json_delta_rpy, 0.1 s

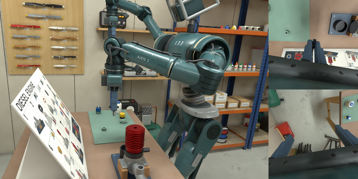R 387 -278 368, 0 0 -100, 0 100 0, 110. L 484 303 150, 0 0 -100, 21 98 0, 8. Base. Camera 630 991 403, -29 -92 -26, -96 29 5

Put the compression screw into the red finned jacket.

{"left": {"position": {"x": -1.5, "y": 15.9, "z": 7.8}, "rotation": {"roll": 0.2, "pitch": -0.1, "yaw": 8.6}, "grip": 0.00}}
